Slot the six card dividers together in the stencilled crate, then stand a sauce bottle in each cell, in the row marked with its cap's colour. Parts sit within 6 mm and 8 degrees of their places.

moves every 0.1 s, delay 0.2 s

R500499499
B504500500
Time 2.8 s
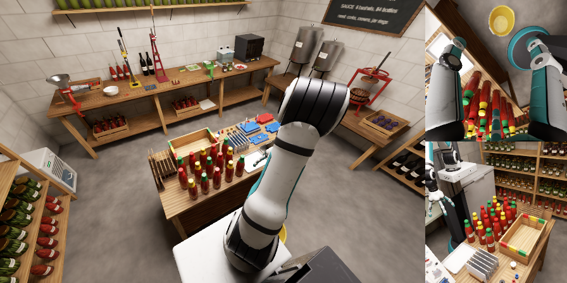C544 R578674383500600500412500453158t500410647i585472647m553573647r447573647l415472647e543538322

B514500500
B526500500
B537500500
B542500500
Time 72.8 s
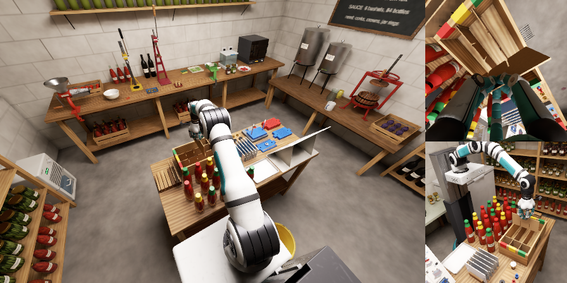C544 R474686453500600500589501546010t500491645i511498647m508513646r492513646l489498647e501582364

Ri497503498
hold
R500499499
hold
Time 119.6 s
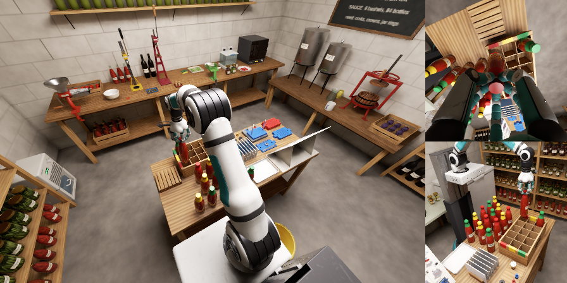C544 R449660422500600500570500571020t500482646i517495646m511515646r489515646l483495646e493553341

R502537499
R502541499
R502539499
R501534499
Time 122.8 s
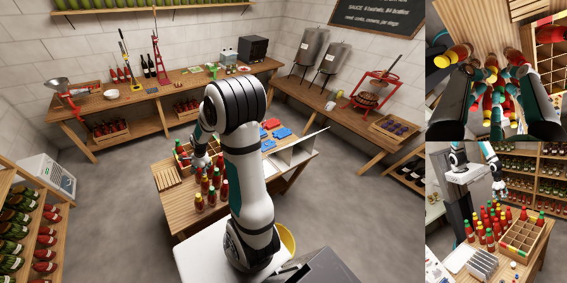C544 R482680379495600505570499571038t500472646i526492646m516522646r484522646l474492647e508535320

R529503462501500501500
R523506470
R516507480500500501500
R509505490
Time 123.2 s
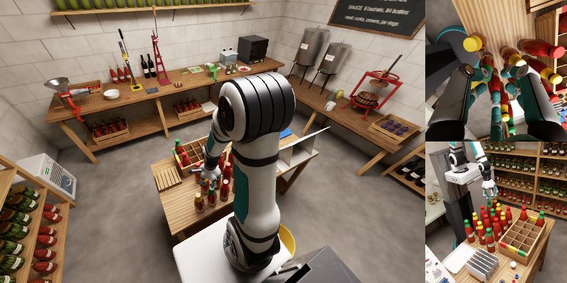C544 R493682364494600508570499571038t500472646i526492646m516522646r484522646l474492647e514531312

hold
R501500499
hold
hold
hold
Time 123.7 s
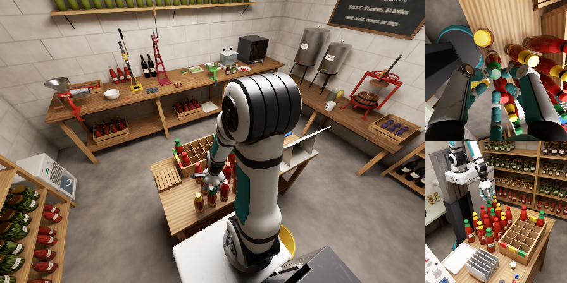C544 R495683361493599507570500571038t500472646i526492646m516522646r484522646l474492647e515531311

R501513501
R501526501
R501528501
R500521500t500501500i499500500r501499500l502500500
R501513499t500504500i496501500m498497500r503496500l505501500
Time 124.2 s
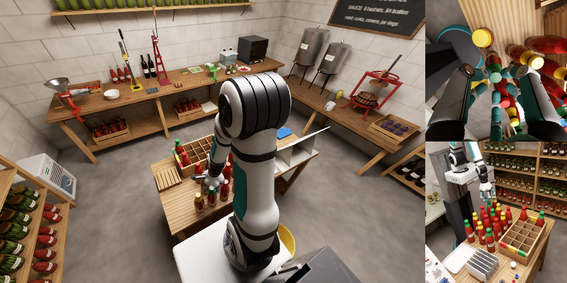C544 R495689361493600507570500571038t500472646i526492646m516522646r484522646l474492647e512534318

R501506499
Rt500504500i496501500r503496500l505502500
Rt500504500i496502500m498497500r503496500l505502500
Rt500504500i496502500m498497500r503496500l505502500
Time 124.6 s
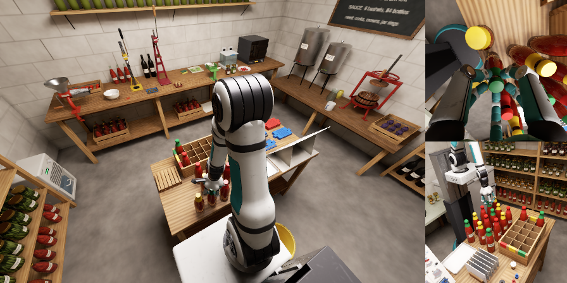C544 R495696361493600507570500571032t500476646i523492646m514520646r486519647l477492647e510537325

Rt500504500i496502500m498497500r503496500l505502500
Ri495501500m498497500r500500499l500500499
Rt500499500i500499500m498497500r500500499l500500499
Rt500505498i493502497m497496498r505493496l508503496
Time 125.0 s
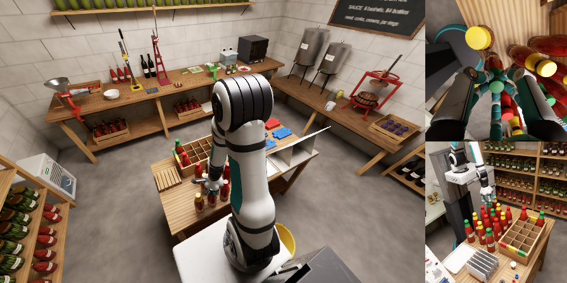C544 R495696361493600507570500571025t500479647i520494647m512517646r488516647l481494647e510537325

Rt500514493i482506489m490486490r513482489l522507488
Rt500520489i474509483m486480484r517477483l529509482
hold
R501494500m486481485l526508483
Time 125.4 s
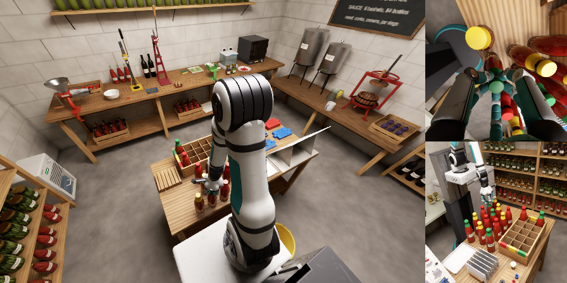C544 R495696361493600507570500571022t500480646i518494647m511515646r489515646l481494647e510537325

R501485500
R500471501t500519489i474508482m485480484r516477482l527509482
R500455500t500521487i471509479m483477481r518474479l530510479
R500446501t500524485i468510476m481475478r519472476l533511476
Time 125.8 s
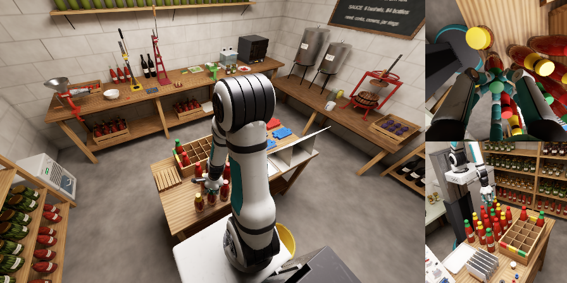C544 R495692361493600507570500571021t500481646i518494646m511515646r490515646l482494646e512534318

R500444502t500524484i467510474m481474476r520471474l534511474
R500445503
R500445503
R499444505
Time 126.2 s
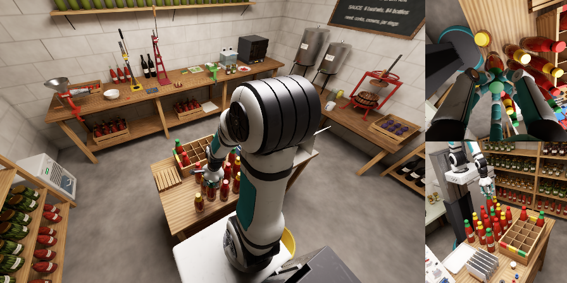C544 R495673362493599507570500571020t500482646i518495646m511515645r489515646l482494646e518528301

R498444507
R496449510
R494456513
R491467519
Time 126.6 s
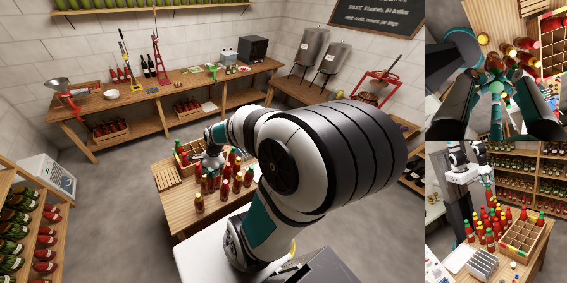C544 R494650364493599507570499571020t500482646i517495646m511515645r489515646l482494646e524527282

R488479528
R483490537
R480496544
R478498548500500500500
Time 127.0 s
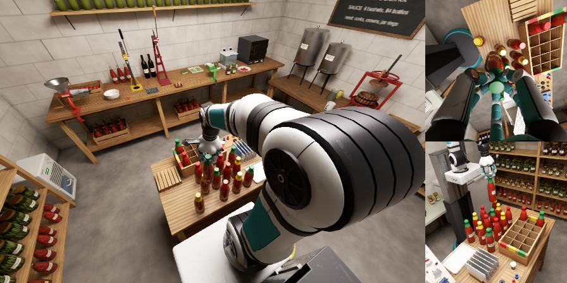C544 R489636374493600507570500571020t500482646i517495646m511515645r489515646l482494646e522527287

R478498549
R478498548
R478498547
R478498547
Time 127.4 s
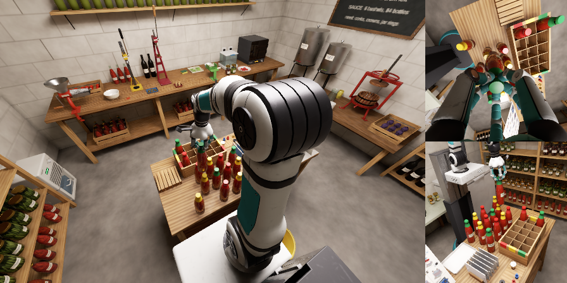C544 R480636394494600506570500571020t500482646i517495646m511515645r489515646l482494646e515530307

R478498547
R479501547500500500500
R479506546
R479510546
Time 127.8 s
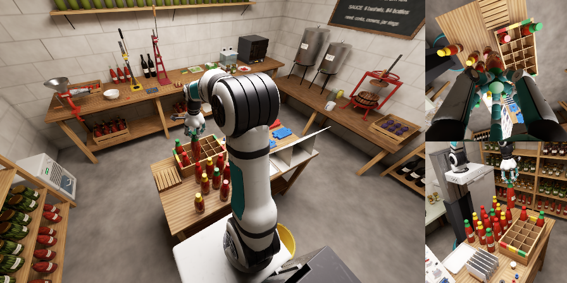C544 R470637415494600506570500571020t500482646i517495646m511515645r489515646l482494646e507538325

R479511546
R479512546
R479512545
R480511543
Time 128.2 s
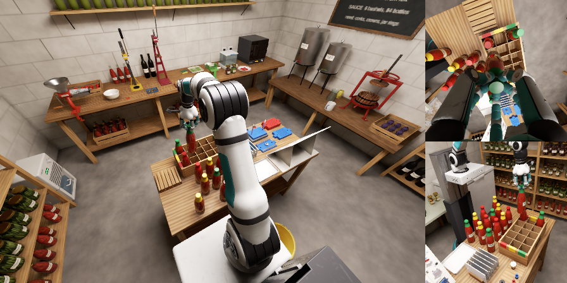C544 R460643435494600505570500571020t500482646i517495646m510515645r489515646l482494646e500552343

R483509539t500524484r519470475
R485507534
R488504526
R491502518
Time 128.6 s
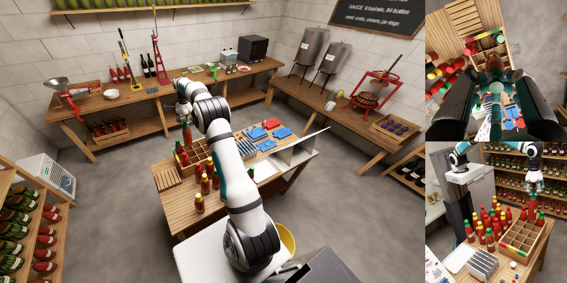C544 R453648450494600505570500571020t500482646i517495646m510515645r489515646l482494646e495567354

R496499509
hold
hold
hold
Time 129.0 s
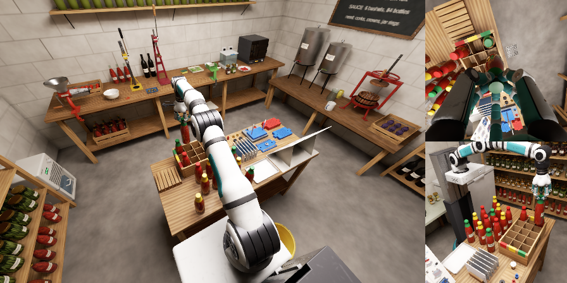C544 R449651459494600506570500571020t500482646i517495646m510515645r489515646l482494646e492583361

hold
hold
hold
R502497497
hold
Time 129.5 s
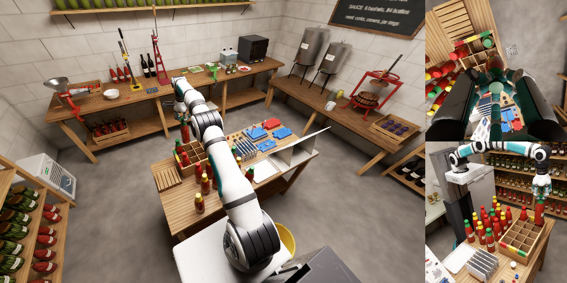C544 R449651459494600506570500571020t500482646i517495646m510515645r489515646l482494646e492583361

hold
hold
R500506500499500499500
R500517501498500498500
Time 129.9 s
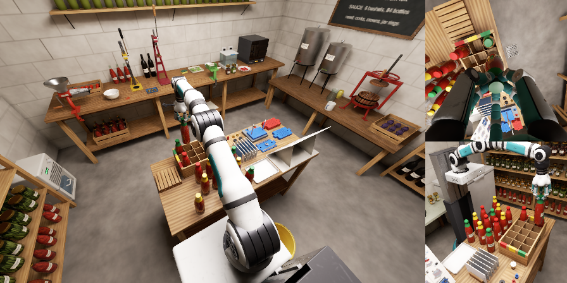C544 R449651459494600506570500571020t500482646i517495646m510515645r489515646l482494646e492582361

R501529500
R501532499500500499500t499525483i468509475
R502532498
R502531498
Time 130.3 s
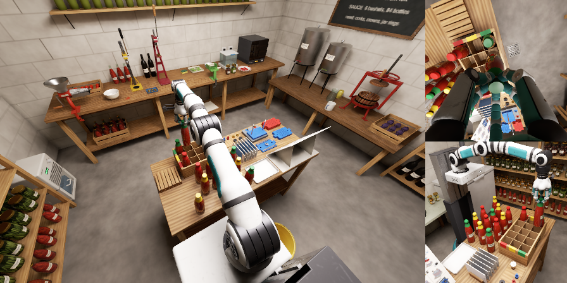C544 R448658460496600504570500571020t500482646i517495646m510515645r489515646l482494646e491588363

R502535498
R502540498
R501540499
R501534499
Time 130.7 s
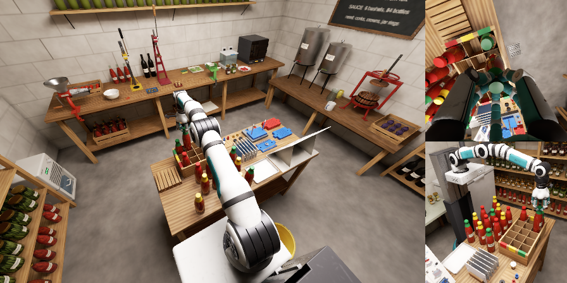C544 R449674460496600504570499571020t500482646i517495646m510515645r489515646l482494646e490593364

R501525499
R502519498t499519488i474507483m486479484r516477482l527510482
R501511499t500507496i491502495m495492495r506491495l510504495
R501505498t500499500i501500500m500501500r500500501l500499500
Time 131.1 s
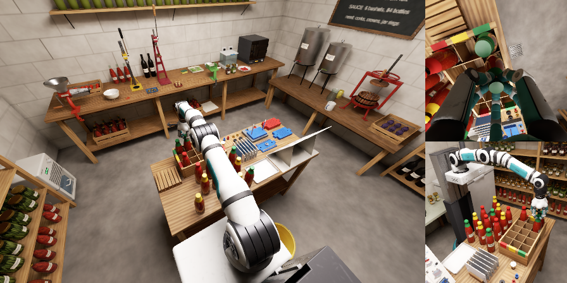C544 R449690459497600504570500571020t500482646i517495646m510515645r489515646l482494646e489601365

R501500498r500501500
Rm500501500l500500499
Rt500500499i500500499r500500499l500500499
Rt500498499i502499499m502502499r499502499l498500499
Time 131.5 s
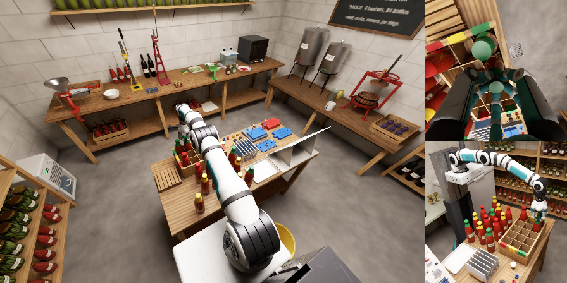C544 R448693460496600504570499571025t500479646i519494646m511517646r488516647l480493647e489603366

Rt500496499i504499499m503503499r498503499l496499499
R502498499t500496500i504499500r497503499
R502495499t500499500i502499500m501501500r499501500
R501488499t500497501i503499501m502502501r498504501l495499500
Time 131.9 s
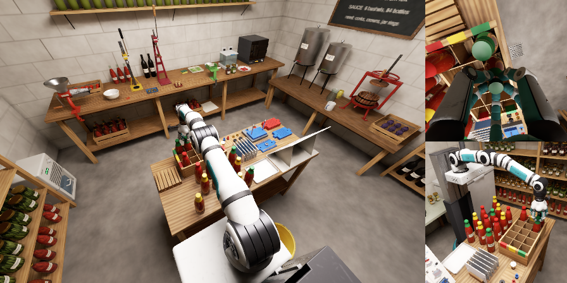C544 R448693460496600504570499571030t500477645i521494645m513519645r486518646l477493646e489603366

R501480499i503499501m502502501l497499500
R502472498i503499501m502502501l498499500
R505468495i502499501r499501500
R510473489m501501501
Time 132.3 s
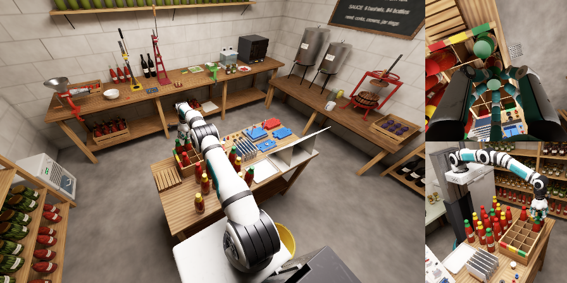C544 R448688460496600504570499571036t500474646i525493646m515521646r485522647l473492646e489599365

R516483482499500500500t500499500
R524492474
R531497468499500499500
R535500463
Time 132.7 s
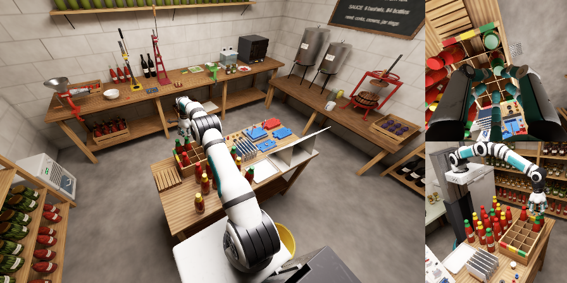C544 R452679456496600504570500571038t500473646i526492647m516522646r484522647l473491646e491586363

R536501461498500499500
R536502460498500499500
R536502460
R536501460498500499500
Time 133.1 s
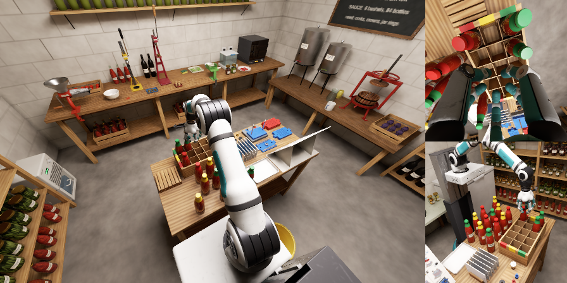C544 R467679439497600503570500571039t500472646i526492647m516522647r484522647l473491646e499563353

R536501461498500498500
R534503463
R531506465499500499500
R525509473
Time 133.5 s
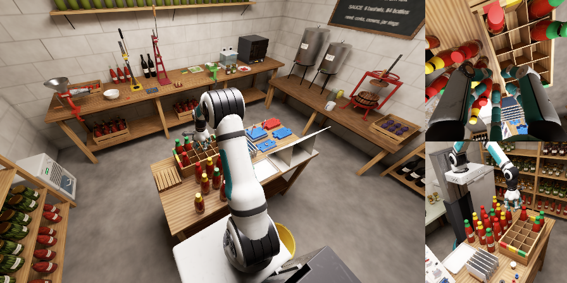C544 R480680425499600501570500571039t500472646i526492647m516522647r484522647l473491646e504554347

R517511482499500499500
R509509491
R503504496
hold
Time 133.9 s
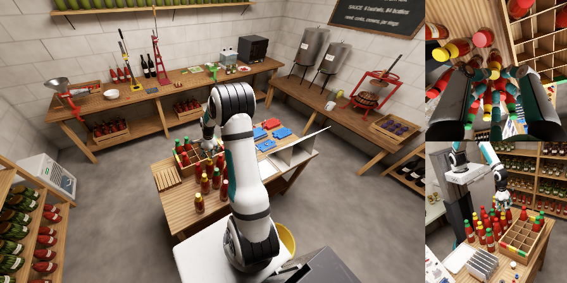C544 R491684413500600500570500572039t500472646i526492647m516522647r484522647l473491646e508549343

hold
hold
hold
hold
R500499500
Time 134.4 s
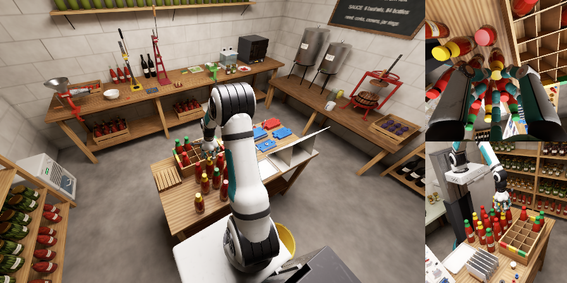C544 R491685412500600500570500572039t500472646i526492647m516522647r484522647l473491646e509549343

hold
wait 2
R501511500
R501522500
R501525500
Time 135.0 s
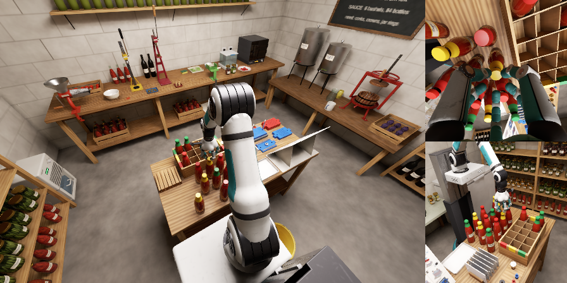C544 R491685413500600500570500572039t500472646i526492647m516522647r484522647l473491646e508550344

R501520500t500501500i498500500m499499500r501498500l501500500
R501512499t500504500i495501500m497496500r503496500l504501500
R501505499
Rt500504500i495502500m497496500r503496500l504501500
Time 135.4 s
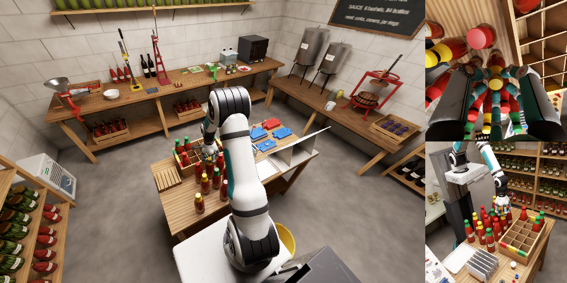C544 R491695413500600500570500571037t500473646i525492647m516522647r484521647l474491646e507555348

Rt500504500i495502500m497496500r503496500l504502500
Rt500504500i495502500m497496500r503496500l504502500
Rt500504500i495502500m497496500r504495500l504502500
Rt500505500i494502499m497495499r501499499l504501500
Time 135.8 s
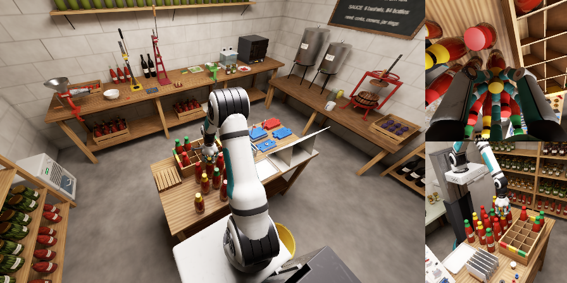C544 R491696413500600500570500571028t500477646i520493647m513518647r487517647l478492646e507555349

Rt500504498i492502496m495494496r506493495l506502497
Rt500514492i479507486m487483487r514481486l520506488
Rt500522485i469510475m481473476r521472475l531510477
R501497499t500518489i474509482m485478482r517476481l525508483
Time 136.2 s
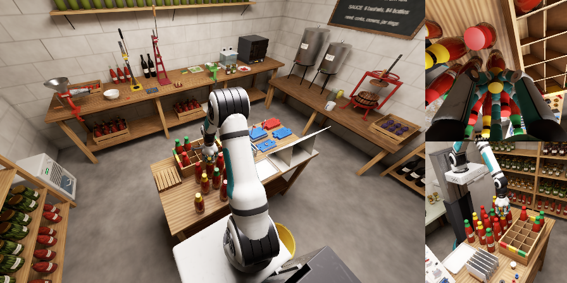C544 R491695413500600500570500572023t500480647i517494648m511515647r488517648l480494647e507555348

R501488499t500516490i476508483m486479483r517478482l524508484
R500476500t500517489i475508482m485478482r517477481l525508483
R498460502t500520487i472509479m483476479r519474478l528509480
R495448504t500522485i469510475m481474476r521472475l531510477
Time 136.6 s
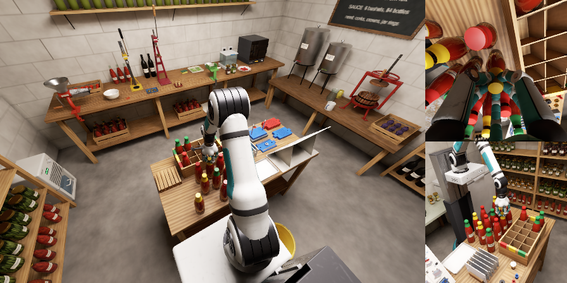C544 R491695413500600500570500572021t500482646i516495646m510514646r488515647l481494646e507555347

R493442506t500523485i468511474m480473475r522471474l532511476
R492443507
R491447509r522471473
R487454512
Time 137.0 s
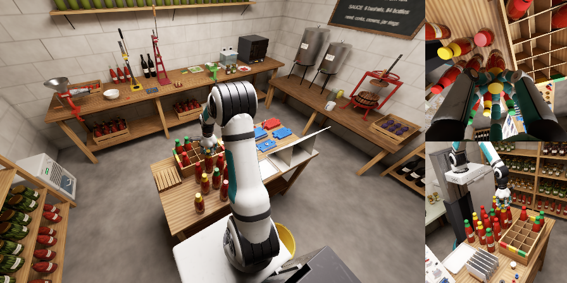C544 R489673415500600500570500572020t500482645i516495646m510514646r489515646l481494646e509545337

R478464520
R470473527
R465479533
R462480534
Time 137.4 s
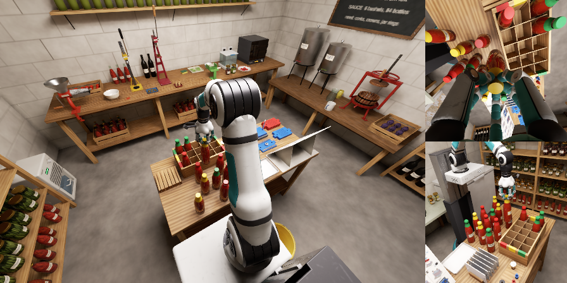C544 R481655422500600500570500571020t500482645i516495646m510514646r489515646l481494646e506546337

R462480534
R464481532
R471487527
R479495520
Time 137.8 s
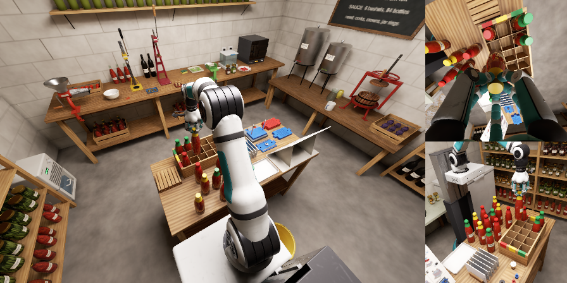C544 R467649435501600499570500571020t500482645i516495646m510514646r489515646l481494646e501553344

R488505512
R494510505
R499507501
R501500500
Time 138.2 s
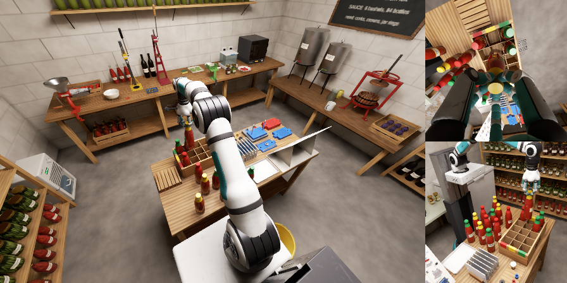C544 R457649444501600500570500571020t500482645i516495646m510514646r489515646l481494646e495565352

hold
R501497499
R501499499
R501508499
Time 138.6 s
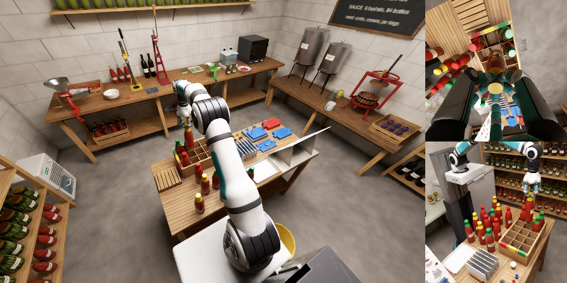C544 R456650445500600500570500571020t500482645i516495646m510514646r489515646l481494646e495565352

R501518499501500500500
R501527500
R501532499
R501533499
